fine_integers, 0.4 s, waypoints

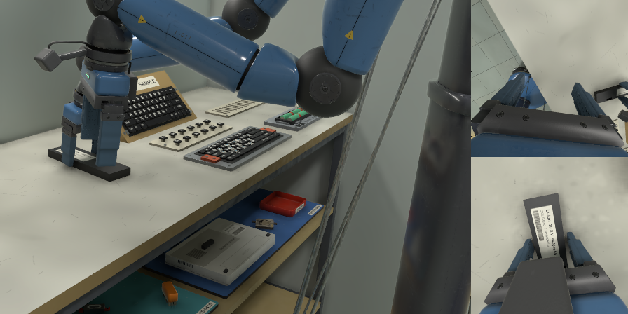R 615 -221 19, 16 -13 -98, -62 -79 0, 69. L 503 132 165, 12 -4 -99, 43 -90 9, 94. Base. Camera 319 963 443, -3 -95 -32, -100 1 7
61489,-22145,1933,28867,-9954,3041,6893,50276,13189,16465,29943,6895,1622,9400,0,0,0

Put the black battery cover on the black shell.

61510,-22156,1897,28944,-9991,2999,5193,50265,13186,16466,29943,6895,1626,9400,-1,6,2
